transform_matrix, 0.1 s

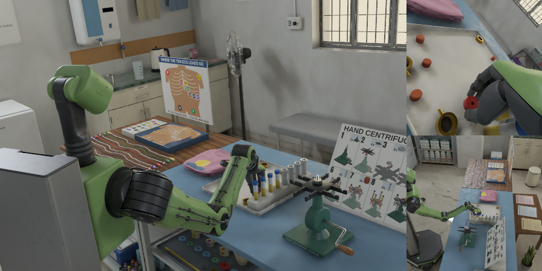R 705 -179 38, 1 -8 -100, 100 6 0, 22, tips 14 26 125, 24 63 125, 6 64 125, -10 42 58. Base. Camera -626 -729 791, 82 46 -33, 46 -88 -10
matrix: -0.061 0.998 0.007 0.705 0.995 0.061 -0.085 -0.179 -0.085 0.001 -0.996 0.038; gripper: 0.022; thumb: 0.014 0.026 0.125; index: 0.024 0.063 0.125; middle: 0.006 0.064 0.125; ring: -0.010 0.042 0.058
base: 0.000 0.000 0.000

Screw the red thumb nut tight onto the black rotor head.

matrix: -0.056 0.998 0.006 0.707 0.995 0.056 -0.086 -0.182 -0.086 0.001 -0.996 0.090; gripper: 0.008; thumb: 0.016 0.036 0.122; index: 0.023 0.058 0.124; middle: 0.006 0.059 0.123; ring: -0.010 0.042 0.056
